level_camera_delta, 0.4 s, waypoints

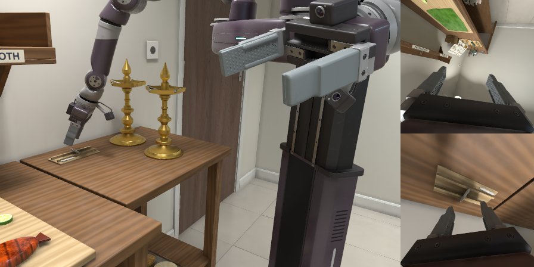R -419 336 1040, -41 91 2, 6 4 -100, 60. L 59 27 318, -86 31 -41, 47 13 -88, 94. Base. Camera 403, 1 28 96, 100 -5 0

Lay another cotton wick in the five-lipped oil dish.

R504489499503551511448 L500500500500500500500 B500500500
